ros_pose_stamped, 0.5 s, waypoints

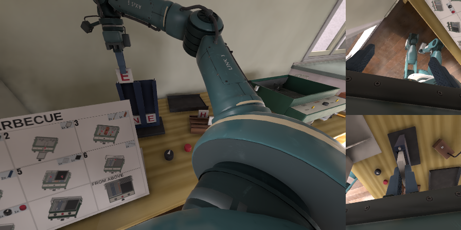R 530 -300 1071, -1 0 -100, 79 -62 -1, 8. L 309 288 1110, 0 1 -100, 0 -100 -1, 110. Base. Head -50 36. Camera 86 -67 1193, 52 -62 -59, -77 -64 0
right_pose: {position: {x: 0.5301, y: -0.3002, z: 1.0713}, orientation: {x: -0.899, y: -0.439, z: 0.003, w: 0.003}}
right_gripper: {position: 0.0085}
left_pose: {position: {x: 0.3093, y: 0.2877, z: 1.1095}, orientation: {x: -1.000, y: -0.001, z: -0.001, w: 0.003}}
left_gripper: {position: 0.1100}
base: {forward: 0.0000, left: 0.0000, turn_left: 0.000}
head: {pan: -0.873, tilt: 0.628}

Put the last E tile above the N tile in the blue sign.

right_pose: {position: {x: 0.5287, y: -0.2999, z: 1.0382}, orientation: {x: -0.899, y: -0.438, z: 0.003, w: 0.004}}
right_gripper: {position: 0.0005}
left_pose: {position: {x: 0.3090, y: 0.2874, z: 1.1093}, orientation: {x: -1.000, y: -0.001, z: -0.001, w: 0.000}}
base: {forward: -0.0005, left: 0.0001, turn_left: 0.000}
head: {pan: -0.871, tilt: 0.626}
